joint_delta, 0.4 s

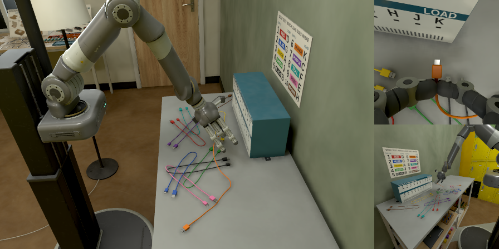R joints 10 40 19 119 54 -20 39, 668 49 125, 55 -1 -84, 9 -99 7, 0, tips 0 -11 159, 30 103 173, 0 9 161, -30 95 176. Torso joints 890. Base. Camera 510 -1015 893, 0 83 -55, 100 -4 -5

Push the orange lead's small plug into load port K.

R490613542435509306659500t500516489i500505497m500475481r500500500 B500500500
